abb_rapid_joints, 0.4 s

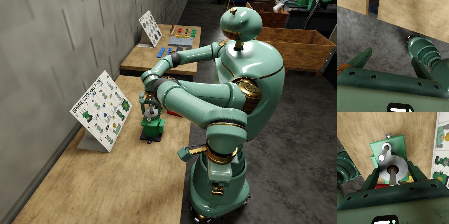R joints 85 1 -83 80 -143 116 132, 467 55 159, 0 0 -100, 100 -6 0, 78. L joints 111 14 68 109 25 129 5, 205 580 360, 0 0 -100, 0 -100 0, 110. Torso joints 318. Base. Camera 299 899 853, 7 -78 -63, -99 -10 2
T_ROB_R: MoveAbsJ [85.0,1.3,-82.7,79.9,-142.6,115.8,131.9], vmax, fine, tool0;
T_ROB_R: g_MoveTo 77.6;
T_ROB_L: MoveAbsJ [110.9,14.1,67.9,109.4,24.6,129.4,5.3], vmax, fine, tool0;
T_ROB_L: g_MoveTo 110.0;
Set_torso [317.8];
Set_base [0.0,0.0,0.0];

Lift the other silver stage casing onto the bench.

T_ROB_R: MoveAbsJ [87.9,1.4,-81.9,80.6,-141.1,118.1,131.4], vmax, fine, tool0;
T_ROB_R: g_MoveTo 67.5;
Set_base [0.0,0.2,0.0];
